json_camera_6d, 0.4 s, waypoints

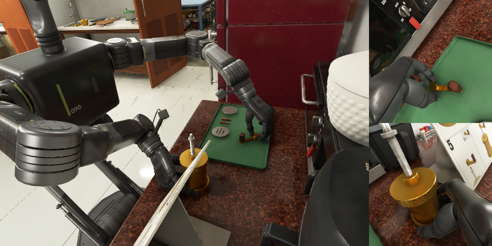R 27 165 637, 82 50 29, -5 57 -82, 47, tips 15 4 124, 15 87 125, 6 45 62, -10 43 56, -22 42 51. L 248 40 768, 11 82 57, -71 -34 62, 17, tips 15 -29 125, 24 -62 126, 6 -59 126, -10 -40 66, -21 -39 60. Base. Camera 513, -10 -82 -57
{"right": {"position": [0.027, 0.165, 0.637], "rotation": [0.573, -0.655, -0.492, -0.052, 0.570, -0.820], "gripper": 0.047, "thumb": [0.015, 0.004, 0.124], "index": [0.015, 0.087, 0.125], "middle": [0.006, 0.045, 0.062], "ring": [-0.010, 0.043, 0.056], "little": [-0.022, 0.042, 0.051]}, "left": {"position": [0.248, 0.040, 0.768], "rotation": [-0.700, 0.466, -0.541, -0.706, -0.341, 0.621], "gripper": 0.017, "thumb": [0.015, -0.029, 0.125], "index": [0.024, -0.062, 0.126], "middle": [0.006, -0.059, 0.126], "ring": [-0.010, -0.040, 0.066], "little": [-0.021, -0.039, 0.060]}, "base": [0.000, 0.000, 0.000]}

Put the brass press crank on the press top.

{"right": {"position": [0.027, 0.165, 0.637], "rotation": [0.573, -0.654, -0.494, -0.053, 0.572, -0.818], "gripper": 0.031, "thumb": [0.017, 0.015, 0.125], "index": [0.016, 0.076, 0.125], "middle": [0.006, 0.045, 0.062], "ring": [-0.010, 0.043, 0.056], "little": [-0.021, 0.041, 0.051]}, "left": {"position": [0.247, 0.038, 0.767], "rotation": [-0.700, 0.466, -0.541, -0.706, -0.341, 0.621], "gripper": 0.000, "thumb": [0.016, -0.041, 0.121], "index": [0.023, -0.057, 0.124], "middle": [0.006, -0.055, 0.123], "ring": [-0.010, -0.040, 0.062], "little": [-0.020, -0.040, 0.056]}, "base": [0.000, 0.000, 0.000]}
